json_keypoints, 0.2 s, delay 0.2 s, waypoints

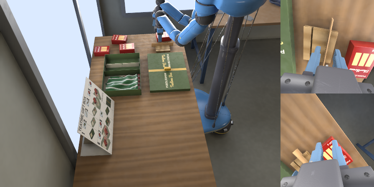R 495 -305 142, 20 -5 -98, -20 -98 0, 24. L 424 -174 87, -1 0 -100, 28 -96 -1, 32. Base. Camera 71 1575 1397, 20 -63 -75, -97 -26 -4
{"right": {"points": [470.9, -299.0, 259.2, 499.6, -282.9, 141.7, 490.7, -326.2, 141.9]}, "left": {"points": [425.0, -174.2, 206.6, 431.4, -198.6, 86.5, 416.9, -148.7, 86.8]}, "base": [0.0, 0.0, 0.000]}

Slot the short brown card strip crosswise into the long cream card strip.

{"right": {"points": [470.0, -298.3, 259.8, 498.9, -282.2, 142.4, 490.1, -325.5, 142.6]}, "left": {"points": [424.6, -174.2, 197.8, 430.8, -199.1, 77.7, 416.9, -149.0, 77.9]}, "base": [-0.1, -0.8, -0.001]}
